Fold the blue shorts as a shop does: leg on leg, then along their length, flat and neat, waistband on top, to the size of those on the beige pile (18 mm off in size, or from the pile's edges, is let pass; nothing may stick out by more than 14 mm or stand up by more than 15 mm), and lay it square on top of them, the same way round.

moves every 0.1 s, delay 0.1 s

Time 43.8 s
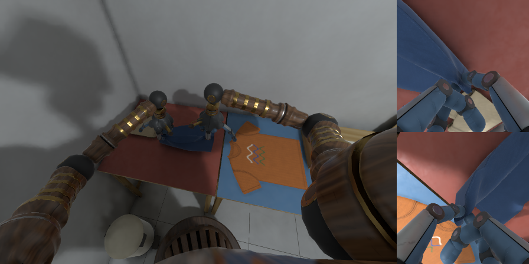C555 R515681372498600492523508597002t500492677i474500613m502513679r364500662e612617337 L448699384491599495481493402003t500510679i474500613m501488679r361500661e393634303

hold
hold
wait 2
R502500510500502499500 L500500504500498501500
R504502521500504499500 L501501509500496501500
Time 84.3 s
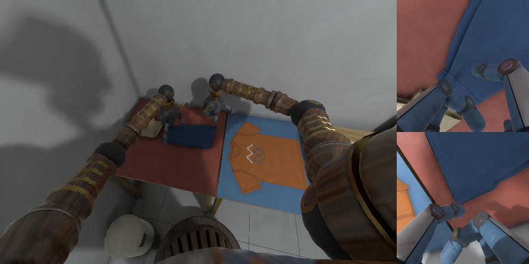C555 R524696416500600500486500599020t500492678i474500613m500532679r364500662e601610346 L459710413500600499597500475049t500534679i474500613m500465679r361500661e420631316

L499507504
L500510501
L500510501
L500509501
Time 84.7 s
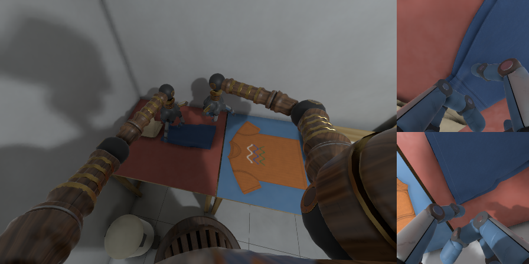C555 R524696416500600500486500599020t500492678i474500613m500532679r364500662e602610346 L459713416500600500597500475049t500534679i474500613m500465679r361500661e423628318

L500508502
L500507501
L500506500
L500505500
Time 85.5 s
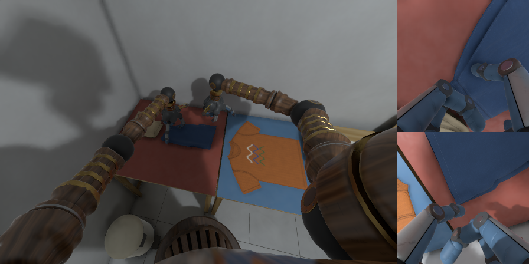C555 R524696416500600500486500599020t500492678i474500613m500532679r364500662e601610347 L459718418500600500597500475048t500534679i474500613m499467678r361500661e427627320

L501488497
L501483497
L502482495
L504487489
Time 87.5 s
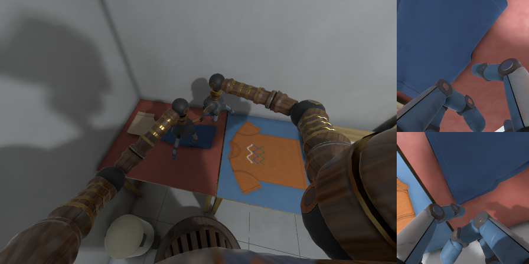C555 R524696416500600500486500599020t500492678i474500613m500532679r364500662e601611347 L480704381500600500593500462049t500534679i474500613m500465679r361500661e417649299

L499499499
Lt500503500m500497500r508500506
Lr513500509
Lm500498500r516500510
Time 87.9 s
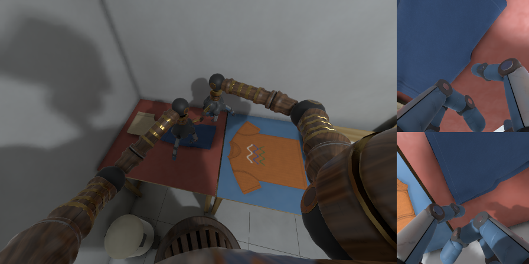C555 R524696416500600500486500599020t500492678i474500613m500532679r364500662e601611347 L480704381500600500593500462051t500535679i474500613m500465679r363500663e417649299

Lr517500509
Lr517500508
Lr517500507
Lr518500506
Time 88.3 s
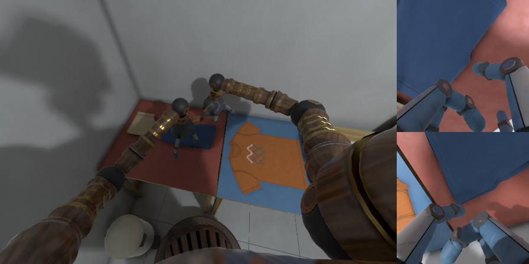C555 R524696416500600500486500599020t500492678i474500613m500532679r364500662e601611347 L480704381500600500593500462055t500537679i474500613m500463679r383500675e417649299

Lr518500505
Lr518500504
Lr518500503
Lr518500502
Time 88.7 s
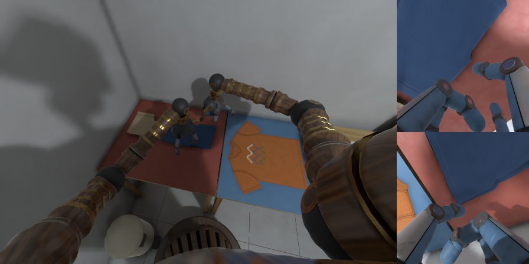C555 R524696416500600500486500599020t500492678i474500613m500532679r364500662e601611347 L480704381500600500593500462055t500537679i474500613m500463679r405500681e417649299

Lr518500501
Lr518500500
Rt500487503m500505500r497500498 Lr518500499
Rr496500498 Lr517500499
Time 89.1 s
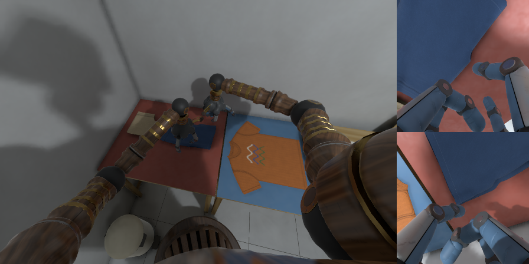C555 R524696416500600500486500599020t500492678i474500613m500532679r364500662e601611347 L480704381500600500593500462055t500537679i474500613m500463679r428500683e417649299

Rt500486502 Lr513500498
Rt500486502 Lr510500497
Rt500486501 Lr506500497
Rt500487500 Lr504500498
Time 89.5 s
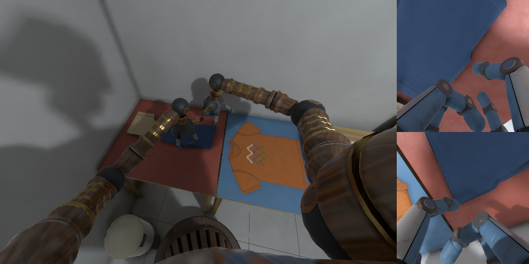C555 R524696416500600500486500599042t500475681i474500613m500537679r359500660e601611347 L480704381500600500593500462055t500537679i474500613m500463679r446500681e417649299

Rt500491499
Rt500497498
Rt500502497 Lr501500500
Rt500501499
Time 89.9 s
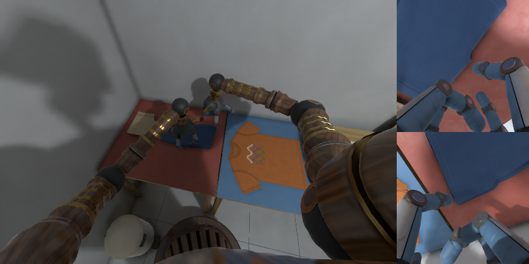C555 R524696416500600500486500599055t500462680i474500613m500537679r359500660e601611347 L480704381500600500593500462055t500537679i474500613m500463679r449500679e417649299

hold
hold
R500499499 L499502499
R501499499500499500500 L498505499
R499499499500492500500 L497507498
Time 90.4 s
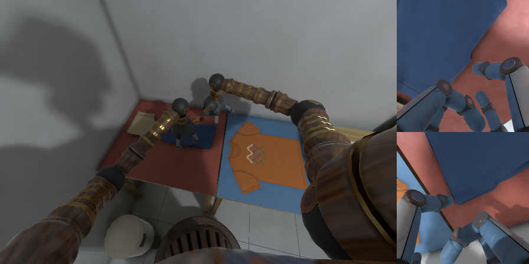C555 R524696416500600500486500599054t500463679i474500613m500537679r359500660e601611347 L480704381500600500593500462055t500537679i474500613m500463679r450500679e417649299

R497499498499485501500e496494505 L497506499
R497500498499482501500 L497506499
R498500499499481501500 L497506499
R497499499499481501500 L497506498
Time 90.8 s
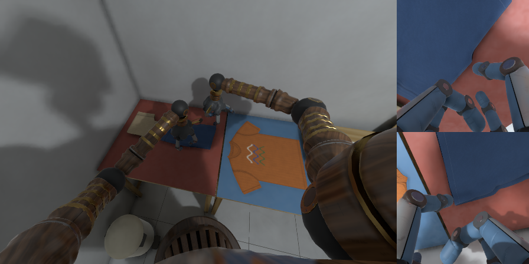C555 R524696416499600499467501594054t500463679i474500613m500537679r359500660e601609348 L479707381500600500593500462055t500537679i474500613m500463679r450500679e417650297

R498499498499482501500 L497506498
R498499498499482501500
R498499498499481501500e495494505
R497499498499481501500
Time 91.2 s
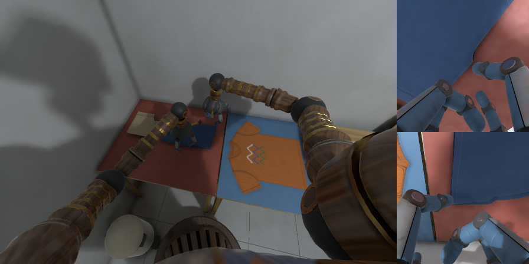C555 R523697415498600497441502581054t500463679i474500613m500537679r359500660e601608348 L478710381500600500593500462055t500537679i474500613m500463679r450500679e417650296

R498500498499482501500
R498500498499482501500
R498499499499482501500
R498499499499482501500
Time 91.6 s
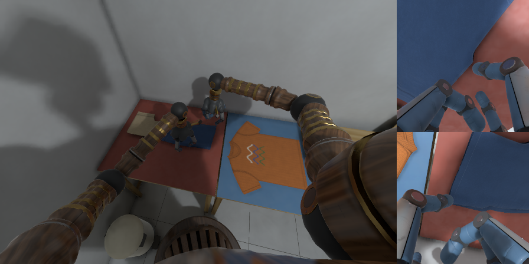C555 R522697415498600494420502561054t500463679i474500613m500537679r359500660e600606350 L478710381500600500593500462055t500537679i474500613m500463679r450500679e417650296

R497499498499481501500e493495505
R497499498499481501500
R498499498499482501500
R498500497499482501500
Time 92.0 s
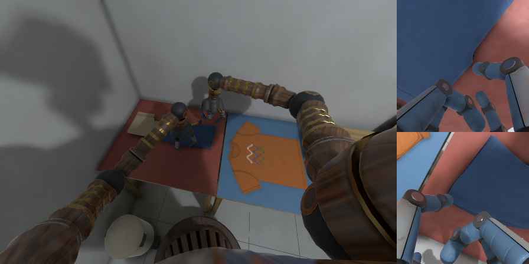C555 R521697415498600492406501535054t500463679i474500613m500537679r359500660e598604351 L478710381500600500593500462055t500537679i474500613m500463679r450500679e417650296

R497500498499483501500 L500500499
R494502500499489501500 L501500500
R491504501499495500500 L503500501
R487507501499498500500 L505500501
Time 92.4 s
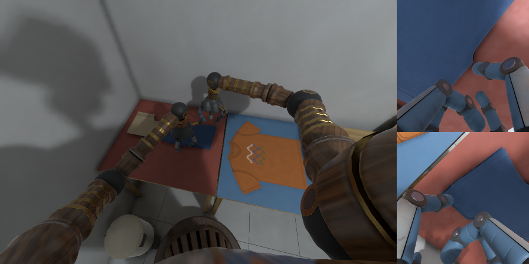C555 R520698415498599490401500512054t500463679i474500613m500537679r359500660e596604352 L478710381500600500593500462055t500537679i474500613m500463679r450500679e417650297

R485508501499498500500e479502507 L505500501
R484509501499497500500 L506500502e502494508
R483509502499497500500 L507500502
R481510502499497500500 L507500502
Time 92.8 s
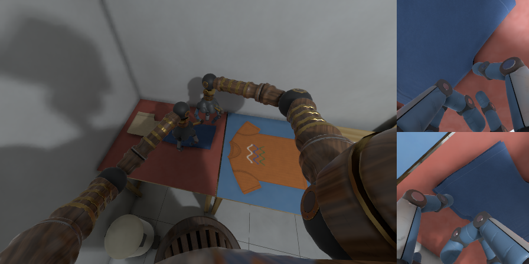C555 R514702416499599487400500508054t500463679i474500613m500537679r359500660e588604355 L481711382500600500593500462055t500537679i474500613m500463679r450500679e418649299

R481509502499497500500 L507500502
R482509502499497500500 L507500503
R482510502499498500500 L507501502
R483509502500498500500 L506501502
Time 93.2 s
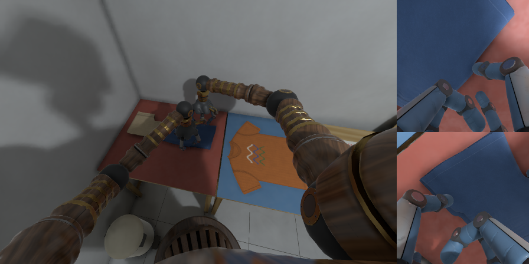C555 R506706417500599485400500503054t500463679i474500613m500537679r359500660e578607357 L485711383500600500593500462055t500537679i474500613m500463679r450500679e421647301

R485508502500497500500 L505500502
R487506501 L505500501
R489505500500498500500 L504500500
R494502500 L502499500
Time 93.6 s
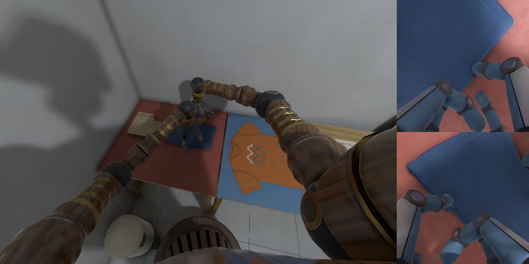C555 R499711418500599483400500500054t500463679i474500613m500537679r359500660e568609357 L487712385500600500593500462055t500537679i474500613m500463679r450500679e423647302

hold
R500499499500500500500
hold
hold
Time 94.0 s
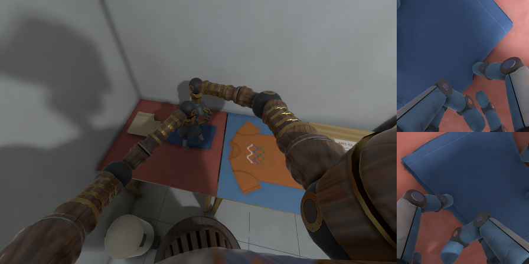C555 R498712419500599483400500498054t500463679i474500613m500537679r359500660e566609357 L488712385500600500593500462055t500537679i474500613m500463679r450500679e423646303

R500501498501499500500 L499502499500501500500
R499504498503498500500 L499505499
R499506497503498500500e498501500 L499506499
R499506497503498500500 L500506499501501500500
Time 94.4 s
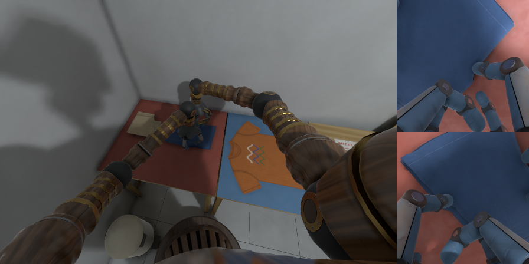C555 R498713418500599485400500497054t500463679i474500613m500537679r359500660e567610357 L488713385500600500592500462055t500537679i474500613m500463679r450500679e424646303

R499505498503498500500 L500506499
R499505497502498500500 L499505498500501500500
R500504498 L499504498
R500504499501500500500 L500504499
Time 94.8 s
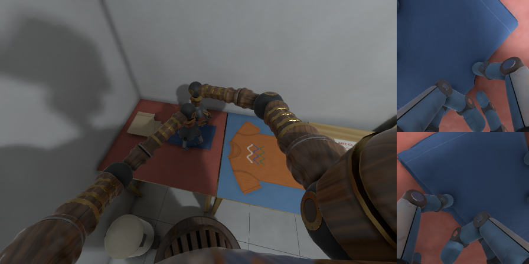C555 R498716418501599488400500494054t500463679i474500613m500537679r359500660e568610357 L488716385500600500592500460055t500537679i474500613m500463679r450500679e424647302

R499503498 L500504499
R499503498 L499504499
R500503499 L499503499
R500503499 L500503499
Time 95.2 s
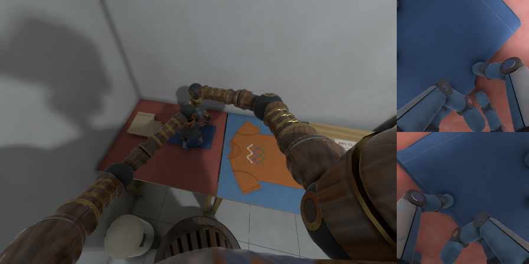C555 R498718418501599489400500494054t500463679i474500613m500537679r359500660e567611357 L488718385500600500592500460054t500537679i474500613m500463679r450500679e424647302

R499503499 L500504499
hold
hold
Lt500493501m500507501
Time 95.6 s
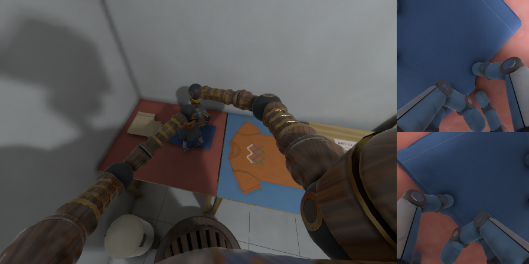C554 R498718419501599489400500494054t500463679i474500613m500537678r359500660e567611357 L488718386500600500592500460054t500537678i474500613m500463678r450500679e425647303

hold
hold
hold
hold
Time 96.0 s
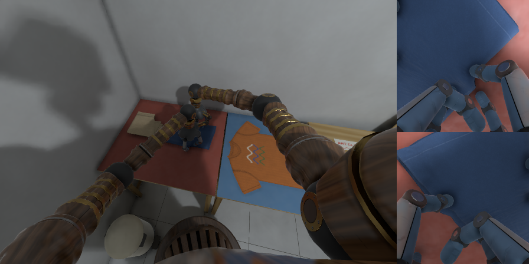C554 R498718419501599489400501494054t500463679i474500613m500537678r359500660e566611357 L488718386500600500592500460041t500530679i474500613m499469679r450500679e425647303

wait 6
Rt500507500m500493501
hold
hold
R500503498
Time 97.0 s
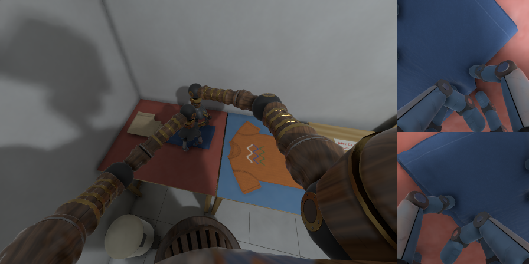C554 R498718419501599489400500493044t500469679i474500613m501532679r359500660e566611357 L488718386500600500592500460039t500530679i474500613m499471679r450500679e425647303

hold
hold
hold
hold
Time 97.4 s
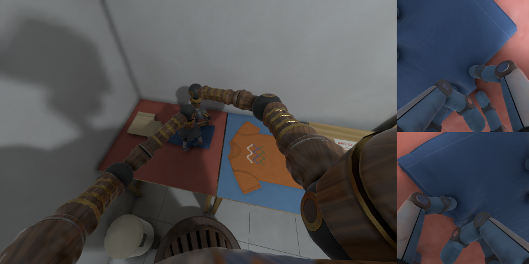C554 R498718419501599489400500493040t500471678i474500613m501530679r359500660e567611357 L488718386500600500592500460039t500529679i474500613m499471679r450500679e425647303

hold
Rt500501499
hold
Rt500501499
Rt500501500
hold
Lt500495500m501504500
hold
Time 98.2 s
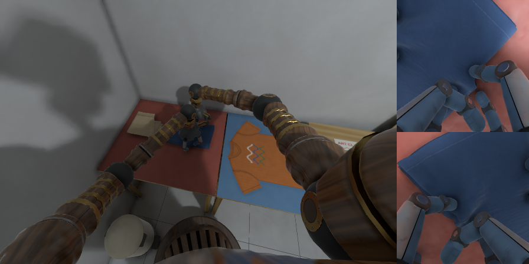C554 R497718419500599489400500493038t500472677i474500613m501530679r359500660e567612357 L488718386500600500592500460039t500529679i474500613m500471678r450500679e425647303

hold
hold
Lm500501501
hold
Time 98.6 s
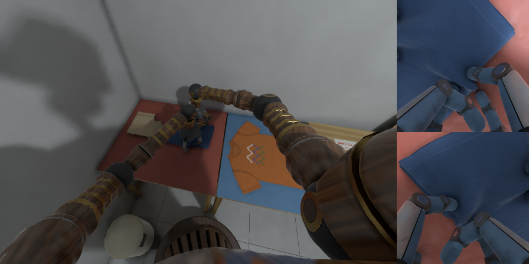C554 R497718419500599489400500493037t500473677i474500613m501529679r359500660e567612357 L488718386500600500592500460030t500524678i474500613m500475678r450500679e425647303

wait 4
Rt500505500m499496500
hold
hold
hold
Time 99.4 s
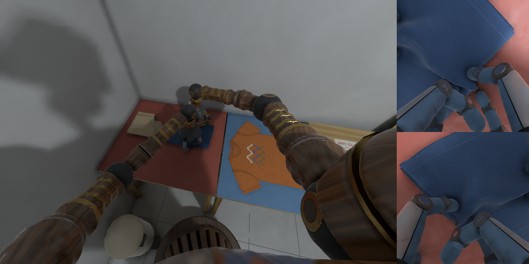C554 R497718418500599489400500493031t500476677i474500613m501527678r359500660e567612357 L488718386500600500592500460028t500524678i474500613m500476678r450500679e425647303

hold
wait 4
Lt500493501m500507500
hold
hold
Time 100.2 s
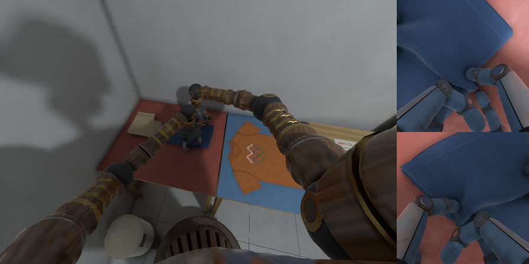C554 R497718418500599489400500493028t500478677i474500613m501525678r359500660e567612357 L488718386500600500592500460021t500520679i474500613m501479679r450500679e425647303

hold
hold
Lt500501500
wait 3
Rt500507500m499492500 Lm499500501
hold
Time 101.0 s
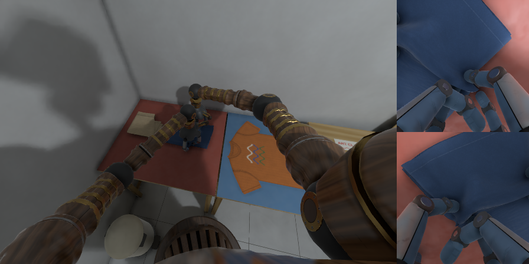C555 R498718418500599489400500493027t500478677i474500613m501525678r359500660e567612357 L488718386500600500592500460014t500517678i474500613m501483678r450500679e425647303

hold
Rm498497500
hold
hold
hold
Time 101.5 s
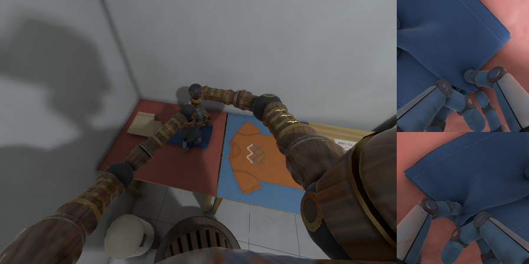C554 R497718418500599489400500493014t500484677i474500613m502518678r359500660e567612357 L488718386500600500592500460014t500517678i474500613m501484678r450500679e425647303

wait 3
Lt500498501m499502501
Lt500485495m499511496
Lt500485495m499511496
Lm499513494
hold
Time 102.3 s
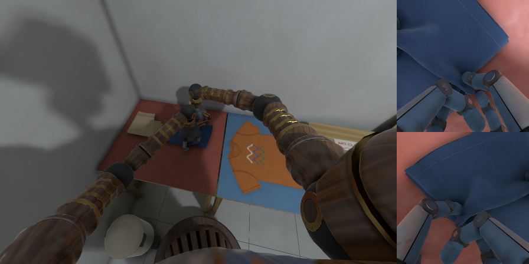C554 R497718418500599489400500493013t500485677i474500613m502518678r359500660e567612357 L488718386500600500592500460006t500511679i474500613m502485679r450500679e425647303

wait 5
Rt500514496m498490497
hold
Rt500512496m498490496
Rt500508496m498488495
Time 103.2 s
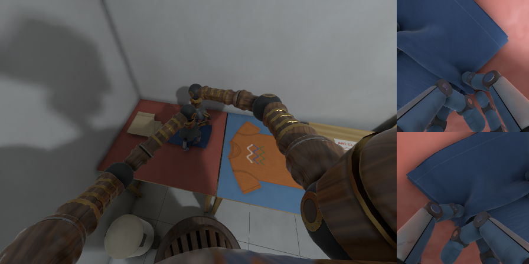C554 R498718418500599489400500493005t500491677i474500613m502516679r359500660e567612357 L488718386500600500592500460006t500511679i474500613m502486679r450500679e425647303

Rt500508496
hold
Rm498487494
hold
Rm498486493
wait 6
R501500499 L499501497
R501497499 L499499497
R500495499 L499496498m498513493
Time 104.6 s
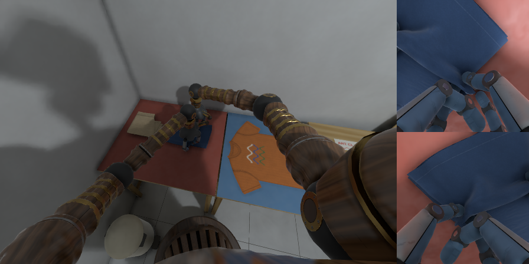C555 R498717418501599489400500493005t500491678i474500613m502515679r359500660e567611357 L488718386500600500592500460005t500511679i474500613m502486679r450500679e425647302

R500492499 L500492498
R500489499 L500490498e498494505
R500487499 L499488498
R500486499 L499486499
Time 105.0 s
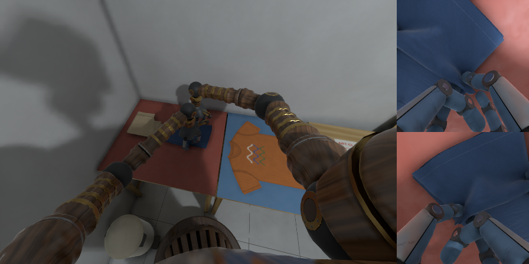C555 R498714418501599489400500493005t500491678i474500613m501515680r359500660e569610357 L488714385500600500592500460005t500511679i474500613m502486679r450500679e423646303

R500485499 L499485499
R500484499e500491504 L499484499
R499483499 L499484499
R499483499 L499484499
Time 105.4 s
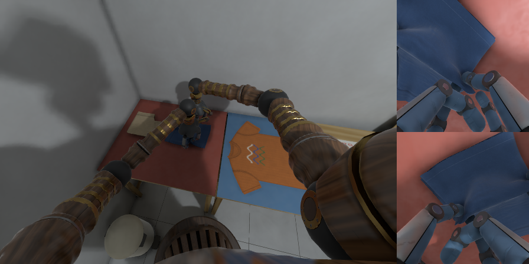C555 R498708418501599489400500494005t500491678i474500613m501515679r359500660e571607358 L488708385500600500592500460005t500511679i474500613m502486679r450500679e423646303

R499484499 L499485498
R500486499 L500486498
R500488499 L500489499
L499493499
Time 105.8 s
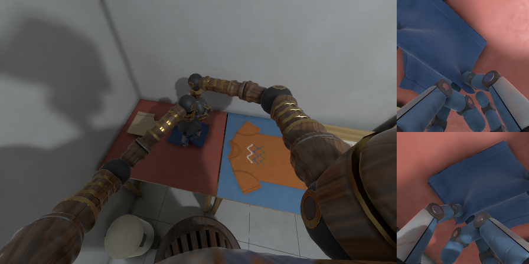C555 R498702418501599489400500494005t500491678i474500613m501515679r359500660e573604359 L488702385500600500592500460005t500511679i474500613m502486679r450500679e422645304

hold
R499499499
hold
hold
hold
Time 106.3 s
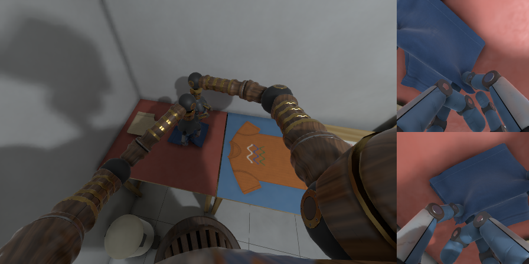C555 R498701418501599489400500494005t500491678i474500613m501515679r359500660e574603359 L488701385500600500592500460005t500511679i474500613m502486679r450500679e422644305

R500493498 L500494499
R500488498 L500488499
R499485499 L499484498e497493506
R498483499 L498484498
